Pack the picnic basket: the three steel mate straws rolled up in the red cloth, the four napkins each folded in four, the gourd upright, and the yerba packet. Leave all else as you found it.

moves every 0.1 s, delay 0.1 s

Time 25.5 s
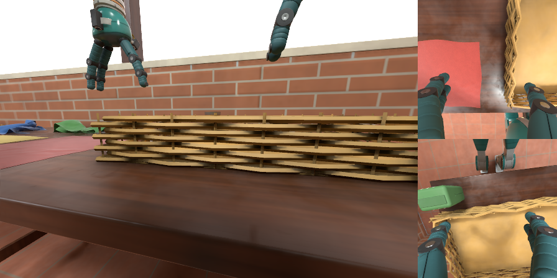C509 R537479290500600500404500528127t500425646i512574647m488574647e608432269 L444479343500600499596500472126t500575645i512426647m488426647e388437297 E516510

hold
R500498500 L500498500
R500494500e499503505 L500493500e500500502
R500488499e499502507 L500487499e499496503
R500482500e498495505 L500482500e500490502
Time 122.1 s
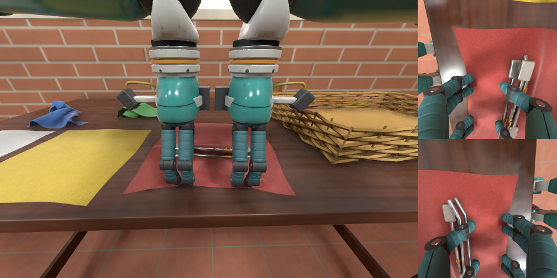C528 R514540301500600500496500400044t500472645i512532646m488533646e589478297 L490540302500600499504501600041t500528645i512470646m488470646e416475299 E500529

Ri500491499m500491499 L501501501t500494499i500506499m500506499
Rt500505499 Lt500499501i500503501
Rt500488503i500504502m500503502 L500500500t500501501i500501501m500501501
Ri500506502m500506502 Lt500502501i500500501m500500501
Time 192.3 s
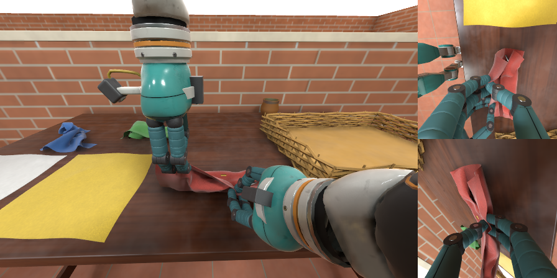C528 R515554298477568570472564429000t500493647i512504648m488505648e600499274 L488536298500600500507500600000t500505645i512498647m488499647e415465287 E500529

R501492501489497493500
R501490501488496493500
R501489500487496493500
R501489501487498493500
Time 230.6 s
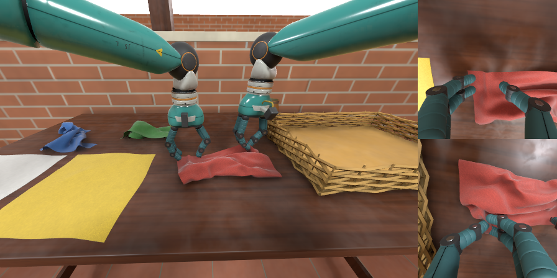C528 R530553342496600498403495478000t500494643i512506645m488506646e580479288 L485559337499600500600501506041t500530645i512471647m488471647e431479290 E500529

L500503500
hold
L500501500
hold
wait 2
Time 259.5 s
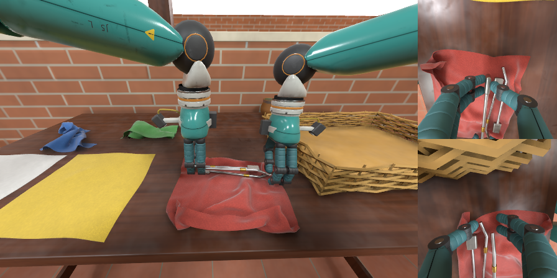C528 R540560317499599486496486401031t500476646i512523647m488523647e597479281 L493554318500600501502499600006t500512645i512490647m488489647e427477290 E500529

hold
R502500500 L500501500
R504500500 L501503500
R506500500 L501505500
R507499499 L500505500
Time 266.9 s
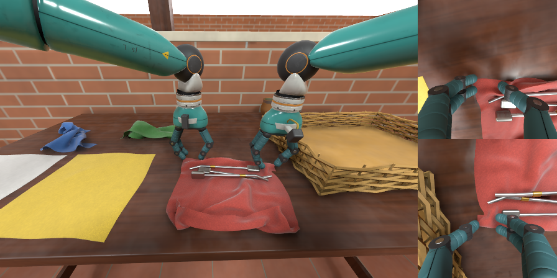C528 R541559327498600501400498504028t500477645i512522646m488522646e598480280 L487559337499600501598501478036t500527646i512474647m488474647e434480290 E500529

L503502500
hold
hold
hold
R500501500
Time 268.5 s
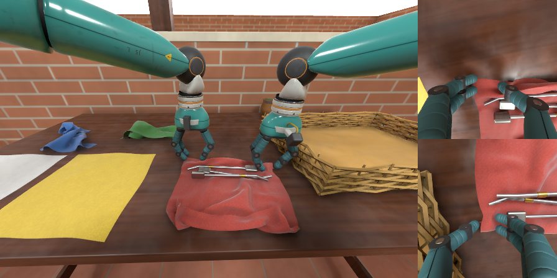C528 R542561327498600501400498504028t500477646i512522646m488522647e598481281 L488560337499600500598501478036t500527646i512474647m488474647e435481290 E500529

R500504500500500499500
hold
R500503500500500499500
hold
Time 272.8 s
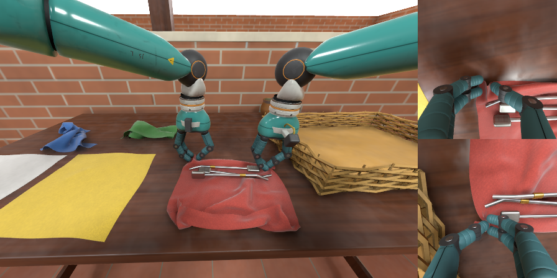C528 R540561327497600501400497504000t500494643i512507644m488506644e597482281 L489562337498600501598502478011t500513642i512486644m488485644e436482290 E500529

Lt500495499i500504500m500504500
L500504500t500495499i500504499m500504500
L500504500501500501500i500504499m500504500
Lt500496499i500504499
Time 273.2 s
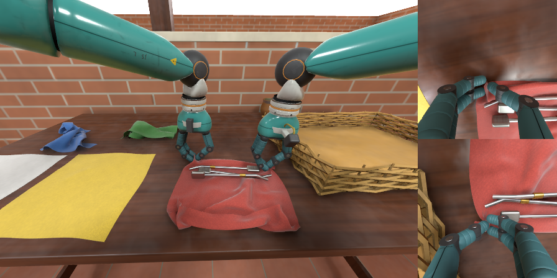C528 R540561327497600501400497504000t500494643i512507644m488506644e597482281 L490562337497600501598503478001t500508641i512490644m488491643e437482290 E500529

L500504500500500501500t500496499m500502500
L500505500i500503500m500502500
Lt500496499
L500504500500500501500m500503500
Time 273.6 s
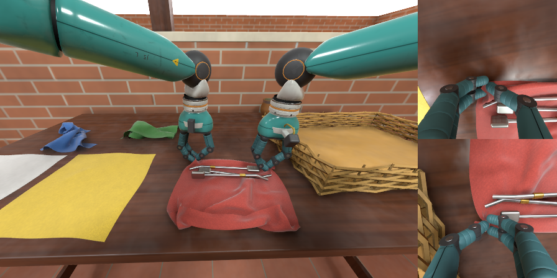C528 R540561327497600501400497504000t500494643i512507644m488506644e597482281 L490562337496600501598504478000t500506641i512494643m488492643e438482290 E500529

Lt500496499i500502500
Lt500496499m500504500
hold
Lt500495498i500502499m500505499
hold
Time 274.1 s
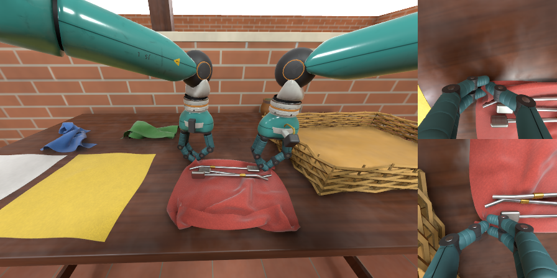C528 R540561327497600501400497504000t500494643i512507644m488506644e597482281 L490562337496600502597505478000t500506642i512496643m488492644e438481290 E500529

Lm500505499
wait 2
R500503500 L499503500
R500501500 L499501500
R499499501 L498499500i500502500
R498496501 L497496500
R498493501t500507497i500495498 L496493500t500494498
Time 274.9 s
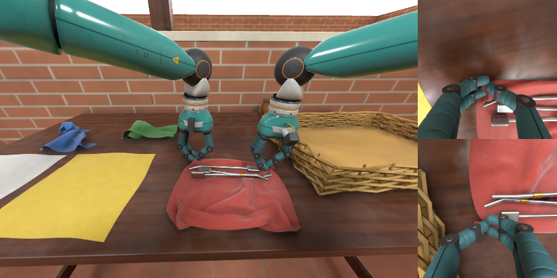C528 R540561327498600500400498504000t500494643i512507644m488506645e597482281 L490561337496600501597505478000t500506642i512496644m488493644e438481290 E500529

R498492501 L497492499i500503499m500505499
R498494501 L498494499
R498495501 L498495500t500494497i500504499m500507498
R498496501t500507497 L498496500t500493497
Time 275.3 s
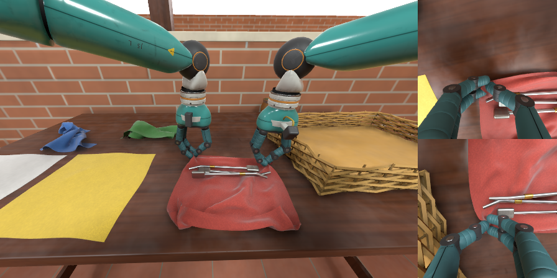C528 R539557328497600501400497504000t500495643i512507645m488506645e597480281 L489558337496600502597505478000t500505643i512496644m488492645e436479291 E500529

R498497501 L499497499
L500499499
Ri500494498 L500500500i500504498m500508497
Rt500507497
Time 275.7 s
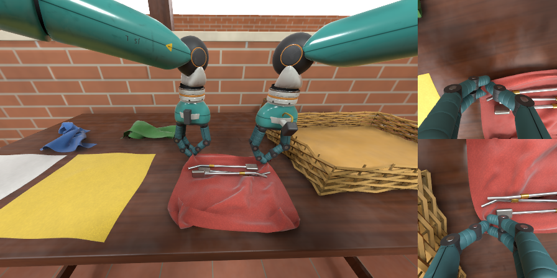C528 R538556328497600501400497504000t500495643i512507645m488506645e596480282 L488556337496600502597505478000t500505643i512497644m488492645e435478291 E500529

hold
Rm500493498
Lt500492497
R500502499t500508496 L500502499
Ri500494498m500493497
Lt500492496i500505498
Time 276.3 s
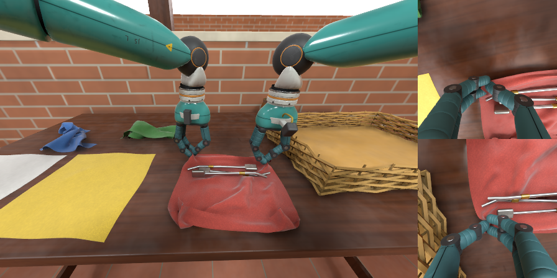C528 R538556328497600501400497504000t500495643i512507645m488506645e596480282 L488556337496600502597505478000t500505643i512497644m488492646e435478291 E500529

L500501500
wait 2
R500499500 L500499499
R500498500 L499497499
R500496499 L499495499
R500494499 L499494498
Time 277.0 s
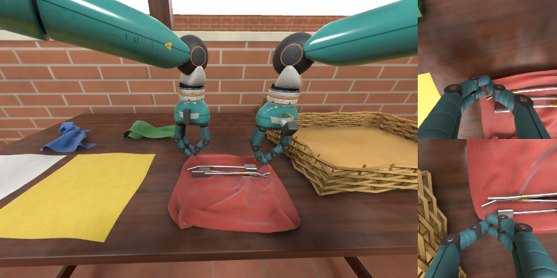C528 R538556328497600501400497504000t500495643i512506645m488506645e596480282 L488555336496600502597505478000t500505643i512497644m488492646e434478291 E500529

R500493499 L499493498
R500494499 L499493498
R500494499i500494497 L499493497
R499494499 L499493497
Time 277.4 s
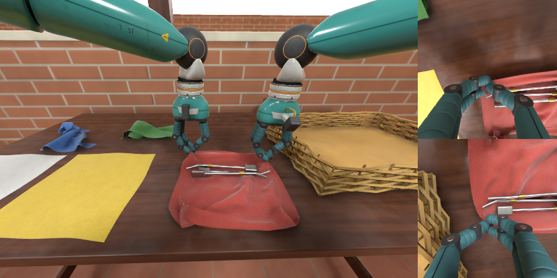C528 R538553328497600501400497504000t500495643i512506645m488506645e597478281 L488552336496600502597505478000t500505643i512497644m488492646e433476291 E500529

R499494499 L499493498
R499494499 L500493498
R500495500 L500494499
R500497500 L499496499
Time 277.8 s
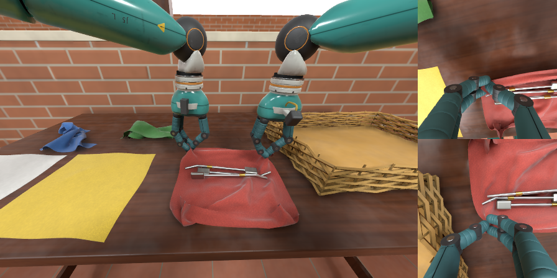C528 R538550327497600501400497504000t500495643i512506645m488506645e597477281 L487549335496600502597505478000t500505643i512497644m488492646e431474291 E500529

hold
hold
hold
hold
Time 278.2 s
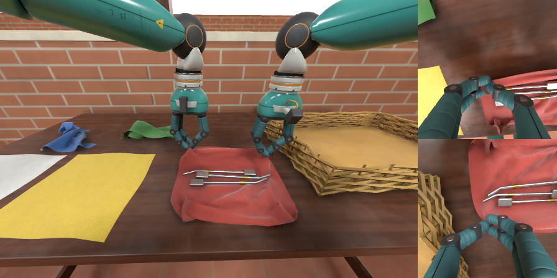C528 R538549327497600501400497504000t500495643i512506645m488506645e597476281 L487548334496600502597505478000t500505643i512497644m488492646e431473291 E500529

hold
R500499500
hold
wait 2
R501499499501500500500 L500499498501499500500
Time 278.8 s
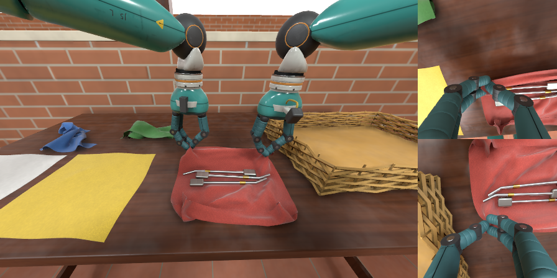C528 R538549327497600501400497504000t500495643i512506645m488506645e597476281 L487548334496600502597505478000t500505643i512497644m488492646e431473291 E500529

R500498498503500500500 L500497495502498499500
R499496496504500499500 L499495493504498498500
R499496494505500499500 L498495491505497498500
R499496493506500499500 L498496490505497498500
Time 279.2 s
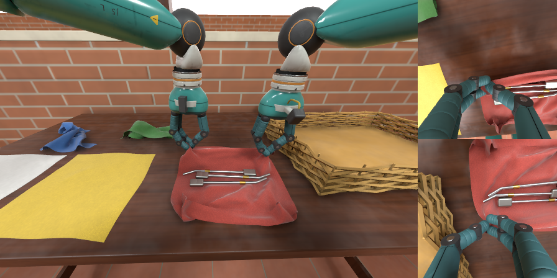C528 R538548327498600504400498504000t500495643i512506645m488506645e599476281 L487547333497600505598504481000t500505643i512497644m488492646e428472290 E500529

R500497493506500498500 L499496489505497497500
R500498493506500498500 L499498489505497498500
R499500492506500499500 L499499488505497498500
R499501491506500500500 L499500488506498499500
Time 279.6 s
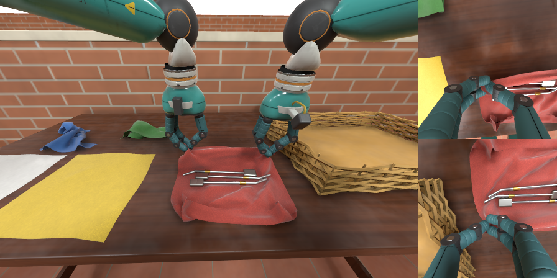C528 R538547324500599514400500504000t500495643i512506645m488506645e602474279 L487546328500599513599502486000t500505643i512497644m488492646e421470289 E500529

R500501490506500500500e506497496 L498501488506498499500
R500502489506500500500 L499502488506498499500
R499501490506500500500 L499502488506498499500
R499502489506500499500 L499502488506498500500
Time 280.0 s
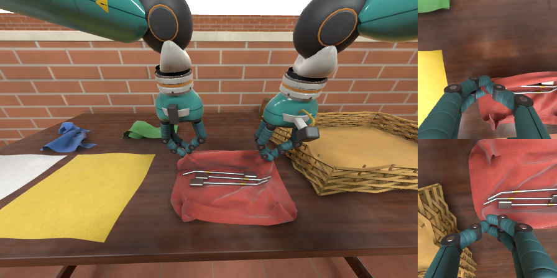C528 R538547320500597523400500504000t500495643i512506645m488506645e605474277 L486546323501597523599502489000t500505643i512497644m488492646e417470288 E500529

R500503489506500499500 L499502488506498500500
R500504490505500500500 L499504488505498499500
R499503490505500500500 L499505489505499499500
R499504490505500500500 L499505490505498499500
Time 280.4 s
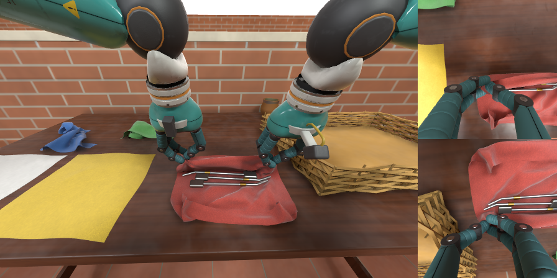C528 R537548315501595532400500504000t500495643i512506645m488506645e606475276 L486547318501595531600501492000t500505643i512497644m488492646e415471287 E500529

R500506491505500500500 L500505490504498499500
R500507492504500499500 L500507490504498499500
R500507492504500499500 L500508491504498499500
R500505493504500500500 L499506493504499499500
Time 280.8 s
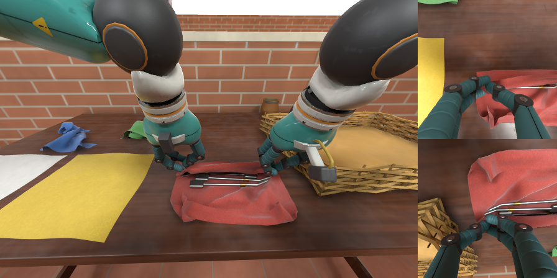C528 R537550311501592539400500504000t500495643i512506645m488506645e607478275 L486549314502592538600500495000t500505643i512497644m488492646e414473286 E500529

R500503496 L500504495
R500502498501500500500i500494498 L500502498501499500500
hold
hold
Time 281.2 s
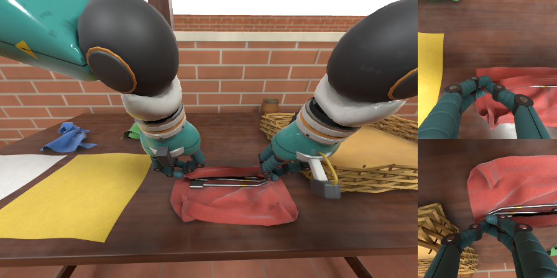C528 R537552309501591542400500504000t500495643i512506645m488506645e608479274 L486551312502591542600500496000t500505643i512497644m488492646e414476286 E500529

hold
Rt500508496m500493497
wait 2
L500499500
Le501496501
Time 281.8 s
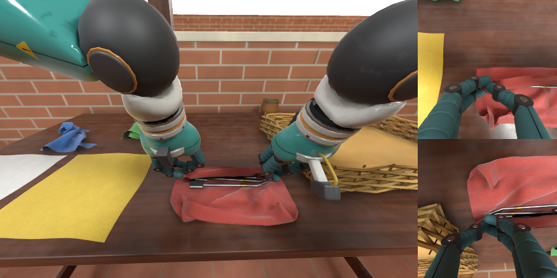C528 R537552309502591542400500504000t500495643i512503644m488506645e608480274 L486551312502591542600500497000t500505643i512497644m488492646e414476286 E500529

hold
hold
R500501499 L499501499
R500502498 L499502498
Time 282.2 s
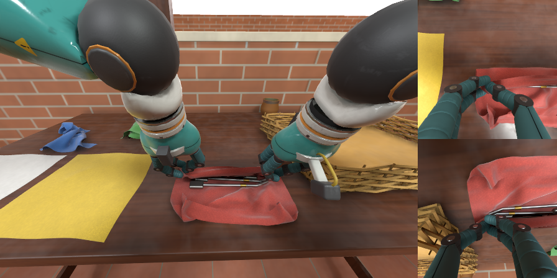C528 R537552309502591542400500504000t500495643i512503644m488506645e608480274 L486551312502591542600500497000t500505643i512497644m488492646e414474286 E500529

R500503496 L500504496
R499504496 L500506495500501500500
R499505496 L500506495
R500504495 L500505495
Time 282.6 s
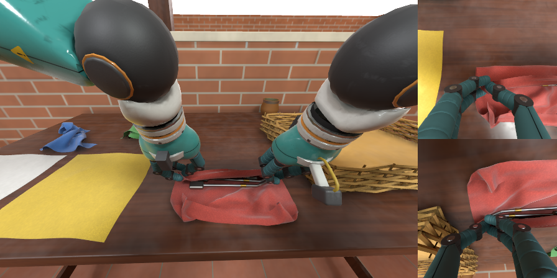C528 R537553308501591542400500504000t500495643i512503644m488506645e608481274 L486553310502591542600500496000t500505643i512497644m488492646e414476286 E500529

R500504496499500500500 L500506495499500500500
R500505497 L500506496
R500505497498500500500 L500506497498500500500
R500505497497500500500 L501506496497500501500
